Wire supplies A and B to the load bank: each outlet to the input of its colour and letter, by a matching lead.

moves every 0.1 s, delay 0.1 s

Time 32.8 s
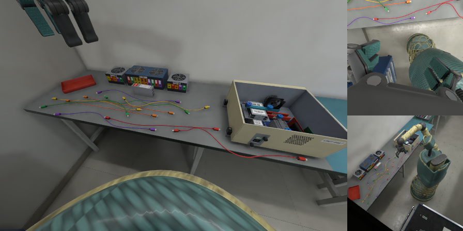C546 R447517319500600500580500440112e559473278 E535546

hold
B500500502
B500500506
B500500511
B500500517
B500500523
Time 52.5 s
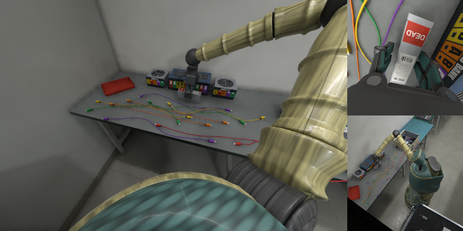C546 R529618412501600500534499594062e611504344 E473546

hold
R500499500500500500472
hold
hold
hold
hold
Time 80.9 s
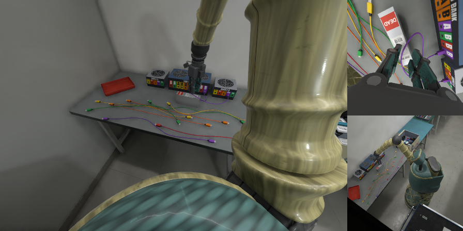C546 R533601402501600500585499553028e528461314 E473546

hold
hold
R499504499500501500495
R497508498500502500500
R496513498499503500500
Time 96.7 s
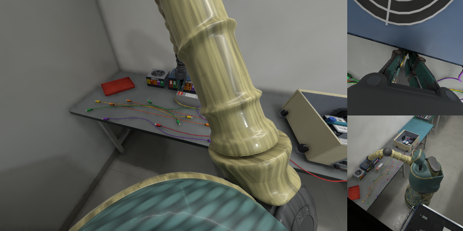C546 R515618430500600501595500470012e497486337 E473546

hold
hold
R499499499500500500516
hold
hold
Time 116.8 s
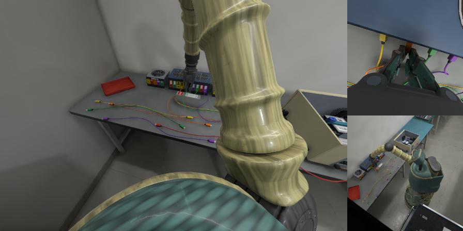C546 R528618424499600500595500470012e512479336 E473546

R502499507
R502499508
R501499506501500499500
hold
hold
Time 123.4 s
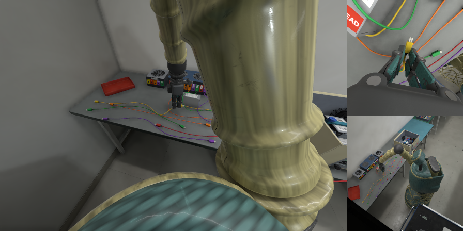C546 R504612379501600499521499402012e496464299 E473546

R473500520501469501500
R479501521500472501500
R485501521500476501500
R491500523500479501500
R495501526500480500500
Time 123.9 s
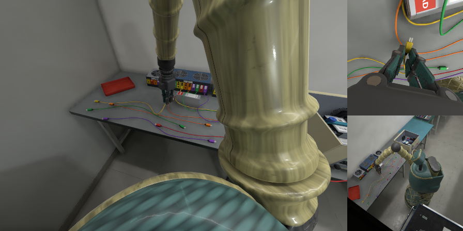C546 R492612390500600500567500426012e502465309 E473546

R501501533500479500500
R507501541501478501500
R513501548501478501500
R516502550501479500500
R518502542501484500500
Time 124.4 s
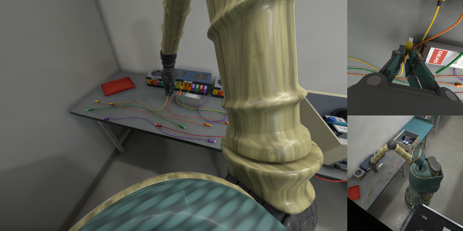C546 R495613412500600499591500459012e513471326 E473546

R520503531501490500500
R520505521
R517508514500499500500
R510510509
R504510506
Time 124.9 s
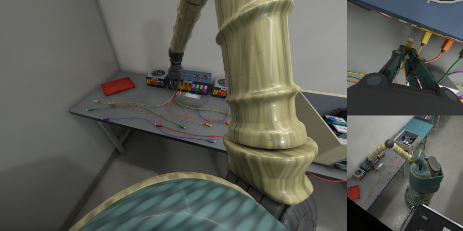C546 R506616426500600499596500471012e524477338 E473546

R501505503
R500501500
hold
hold
hold
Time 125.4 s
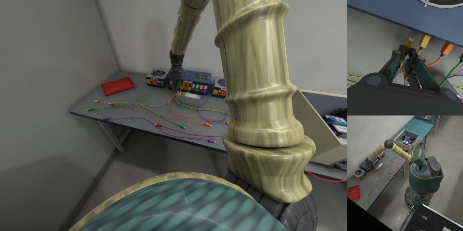C546 R506618427500600499596500471012e524479340 E473546

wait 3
R501499503
R502498506501501500500
R503499507
R502500507
R502500507
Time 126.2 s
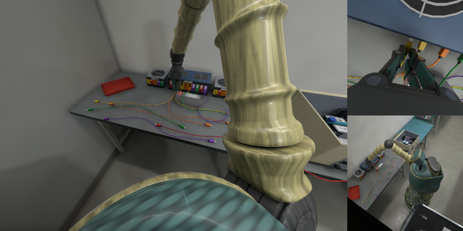C546 R507618429500600500596500470012e524479341 E473546

R502500507
R502499508
R502498509
R502498506
hold
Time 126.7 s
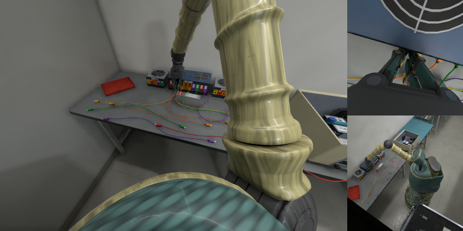C546 R508618432500600499596500470012e525481344 E473546

hold
R500498501
R500498500
R500498499
hold
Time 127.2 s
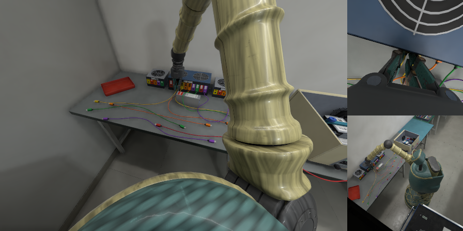C546 R508618432500600500596500471012e525481344 E473546

hold
R500499499500500500500
hold
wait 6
R500499499500500500510
R500499499500500500505
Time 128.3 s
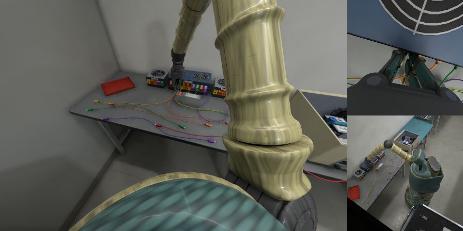C546 R508618432499600500596501471012e526481343 E473546

hold
R500500500
R499499500
R499492500
R499483498501501499500
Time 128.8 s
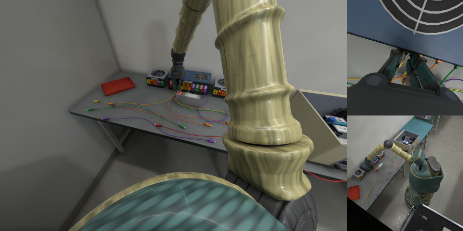C546 R508618432499600500596500471017e526481343 E473546

R498471493
R491465487500498500500
R473471485500490500500
R456483486500483500500
R446495489499479499500
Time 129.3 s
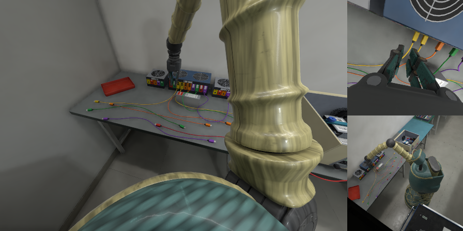C546 R500603427500600501598500480017e524474334 E473546

R443501491500477500500
R442505492500477501500
R442505492500477501500
R442505492500477500500
R443504491500477500500
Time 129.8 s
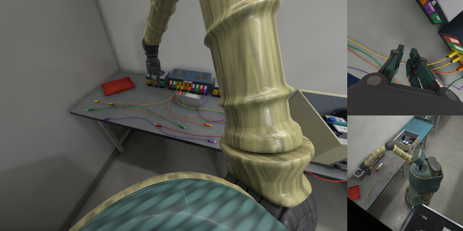C546 R468604423500600501597500523017e514477334 E473546

R442504491500477501500
R443505492500477501500
R443505492500477501500
R442505492500477501500
R442504492500477500500
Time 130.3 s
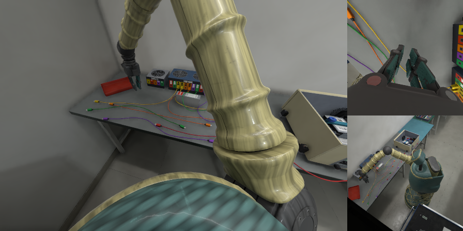C546 R433607418500600500575500566017e499487339 E473546

R442505492500477500500
R442505491500477501500
R443505492500477501500
R443505492500477501500
R443506492500478501500
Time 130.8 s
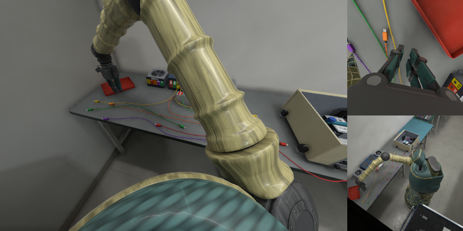C546 R404610414501600500543500590017e487498342 E473546

R445509492500481501500
R449511492500484501500
R458514493500490501500
R468514496501495501500
R480511497
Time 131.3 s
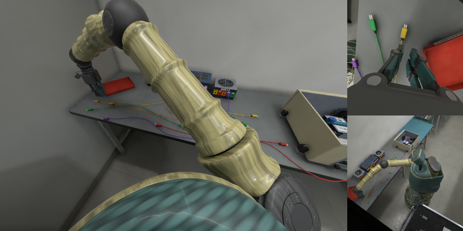C546 R378616410501600500515500599017e471516344 E473546

R489506498
R496503499
R499500500500500500500
hold
hold
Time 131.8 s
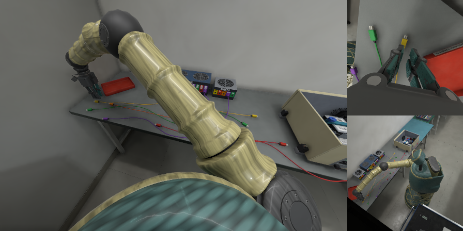C546 R373618410500600500514500599017e466522344 E473546

hold
R500504498500500500511
R500508495
R500514494
R501518494
R501516496
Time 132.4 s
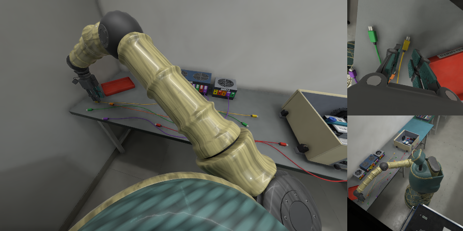C546 R373623408500600500514500599028e465522344 E473546

R500510499
hold
R500501499
hold
hold
R500500500500500500471
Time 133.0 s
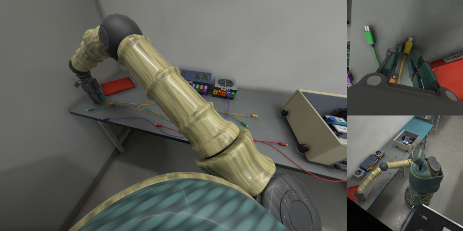C546 R373627407500600500514500599028e465524344 E473546

hold
hold
hold
hold
hold
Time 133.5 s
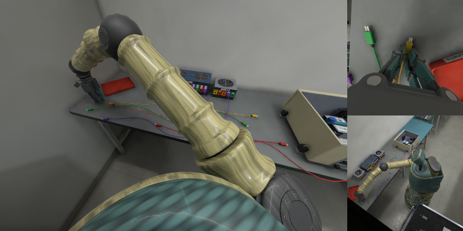C546 R373627407500600500514500599012e465524344 E473546

R500498500
R500493500
R502486501
R507475503
R515467506500503500500
R529470513500513500500
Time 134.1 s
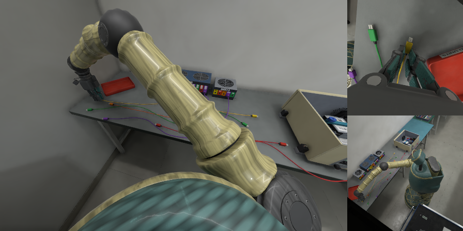C546 R374621408500600500514500599012e467520343 E473546

R541481518500524500500e526473504
R545491520499529500500e525477504
R544497520499531500500e520482502
R542499519500531499500
R542499518500531499500
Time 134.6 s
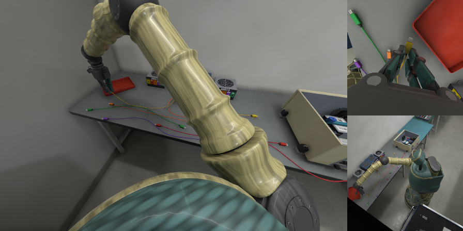C546 R395611417499600500554501584012e479507344 E473546

R543498519500531500500
R543499519500531500500
R542500519500531499500
R542500519500531499500
R542499519500531499500
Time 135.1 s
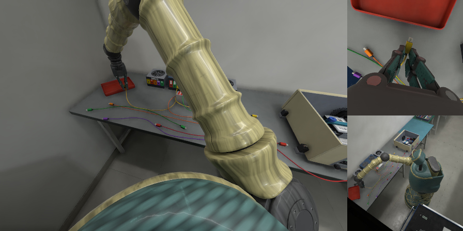C546 R421611428499600500594501533012e488498343 E473546

R543499519500531499500
R542502521500530500500
R539506522500527500500
R531512522500520499500
R521516520500512499500
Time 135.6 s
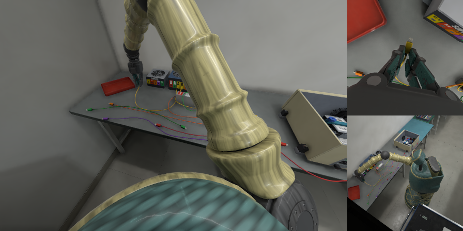C546 R442612438499600500598501482012e492497345 E473546

R510514514500506500500
R504509509
R501504504
hold
hold
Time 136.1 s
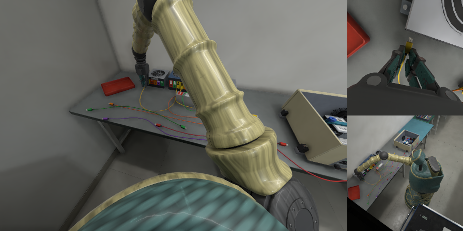C546 R448618445499600500596501471012e493502350 E473546

hold
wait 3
R500499502500501499500
R501498504
R501499506499501499500
R502499507
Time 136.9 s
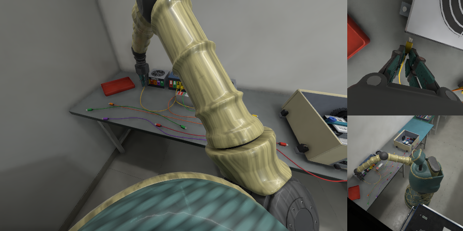C546 R448618446500600500595500470012e492503350 E473546

R502500507500500500500
R502500507
R502499507
R502499509
R502499506
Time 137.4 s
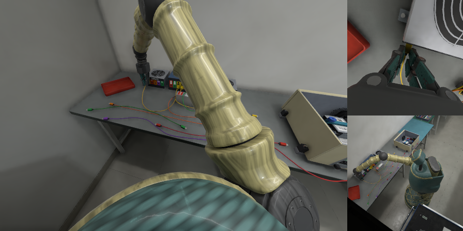C546 R449618450500600498595499470012e493506353 E473546

hold
hold
R500499501
R500499499
hold
R500499499
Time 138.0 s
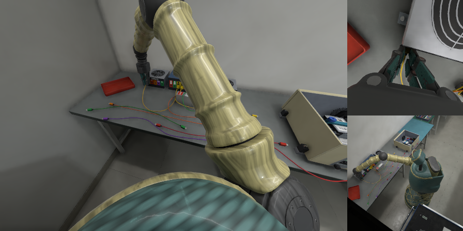C546 R449618450500600499595499470012e493506353 E473546

hold
hold
R500499499500500500516
hold
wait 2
R500496499
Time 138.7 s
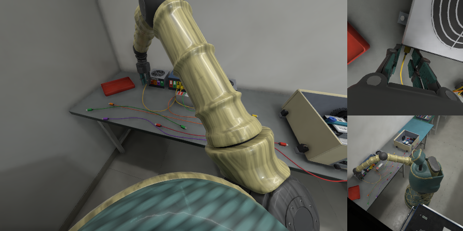C546 R449618450500600499595500470029e493506353 E473546

R500490499
R495484491501499500500
R489480478501495500500
R479482469500487500500
R469490468500477500500
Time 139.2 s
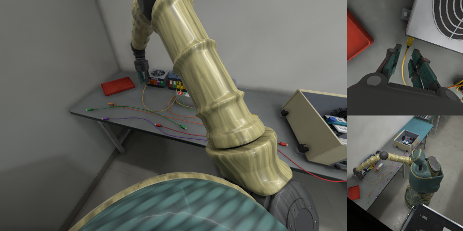C546 R447612446500600500596500473028e493500348 E473546

R464498471500471500500
R462501473500468500500
R463500474500468500500
R463500474499468501500
R463501474499468501500
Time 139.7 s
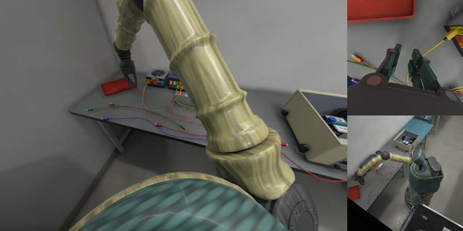C546 R428610430501600501597499525028e489496342 E473546

R463502474500469500500
R463501474500469500500
R463500474500468501500
R464501474500468501500
R463501474500469500500
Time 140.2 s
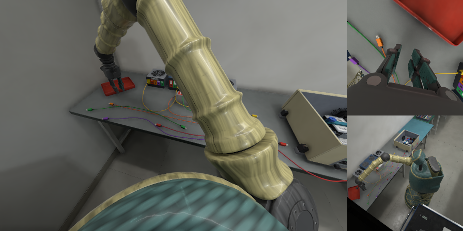C546 R407610416500600501564500577028e485498341 E473546

R462501474499469500500
R463501474499469501500
R463503473500469501500e488513502
R459506471500471501500e484516500
R461510472500477500500e480517498
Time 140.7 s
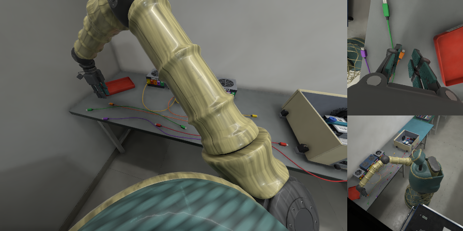C546 R386611402500600500510500600028e478504341 E473546

R468513477500485500500e481515496
R478512483500493501500
R487509490
R493505494
hold
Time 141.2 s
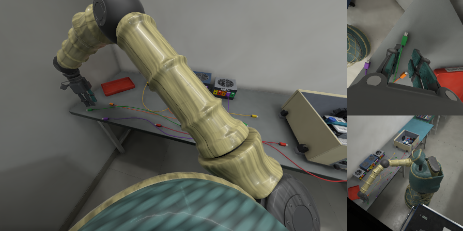C546 R371617391500600500484500599028e469512339 E473546

hold
R501500500
hold
hold
hold
R500504498
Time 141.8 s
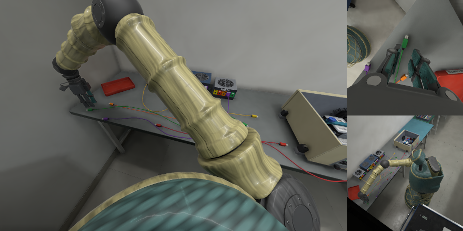C546 R370618390500600500485500599028e469512339 E473546

R501509497
R501516496
R501519496
R501516497
R501509499
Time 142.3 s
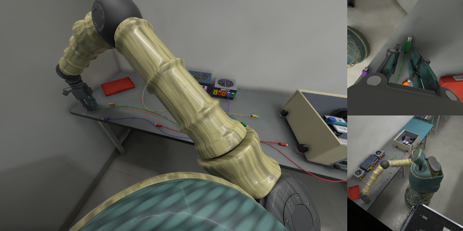C546 R371625388500600500485500599028e467514340 E473546

R501504500
hold
hold
hold
R500500500500500499471
hold
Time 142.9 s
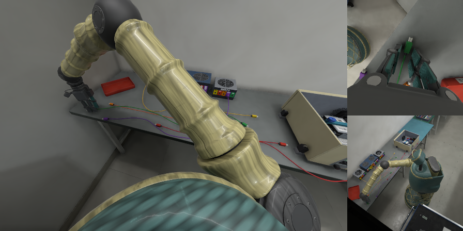C546 R371627388500600500485500599028e467515340 E473546

hold
hold
hold
hold
R500496500
R500489500
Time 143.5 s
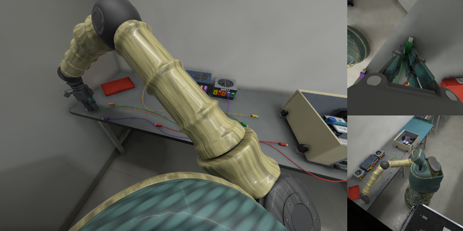C546 R371627388501600500485500599012e467515340 E473546

R505479502
R512468505500501500500
R526466511500508500500
R541476517499519500500
R551488521499527500500
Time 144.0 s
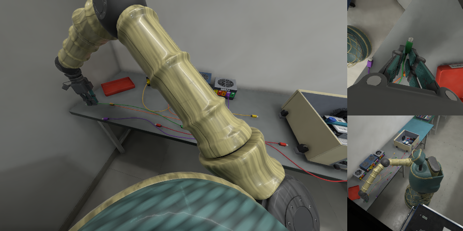C546 R377615391500600501490499599012e473507339 E473546

R554496523500531499500
R553498523500532499500
R553498523500532499500
R554498523500532499500
R554499523500532499500
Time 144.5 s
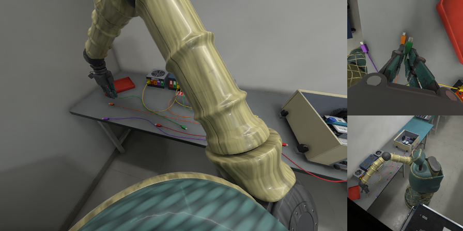C546 R406612403500600500545500589012e487493338 E473546

R553499523500532499500
R553499523500532499500
R554498523500532499500
R554499523500532499500
R553499523500532499500
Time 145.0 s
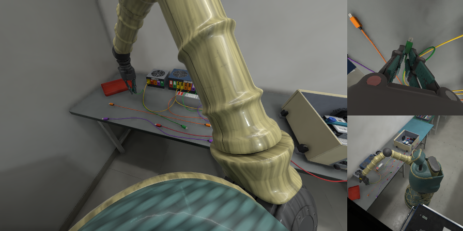C546 R439611417500600500591500541012e498485337 E473546

R553499523500532499500e513495501
R553500523501531499500e513497503
R552502524501530499500
R542507524500525499500
R530514523500517499500
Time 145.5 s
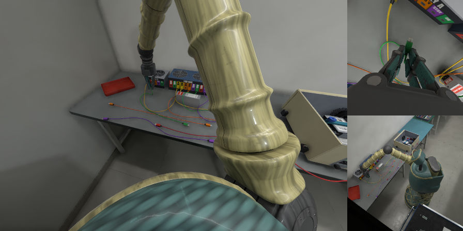C546 R468611430500600500598500483012e505484340 E473546

R518516520500509499500
R508513513
R502507506
hold
R499500500
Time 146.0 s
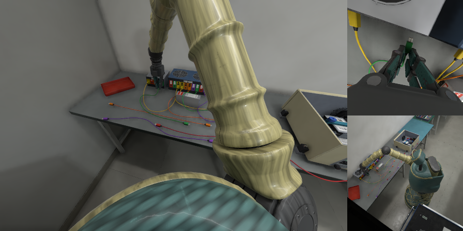C546 R475617437501600499596499471012e505489345 E473546

hold
hold
hold
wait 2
R501501500500501501500
R501503501501503501500
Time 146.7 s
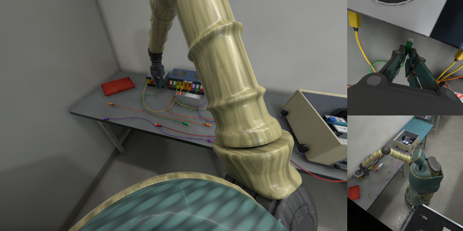C546 R475618437501600499596499471012e505489345 E473546

R501502502
R501501502
R501500504
R502500506
R502500507
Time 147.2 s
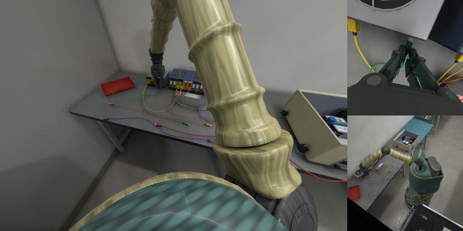C546 R476618439500600500595500469012e506490346 E473546

R502500507
R502499507
R502499507
R502500506
hold
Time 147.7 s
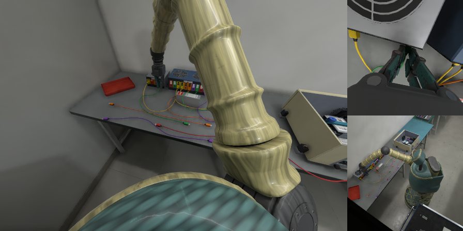C546 R477619442500600499595500469012e507492348 E473546

hold
hold
hold
R500499501
R500499499
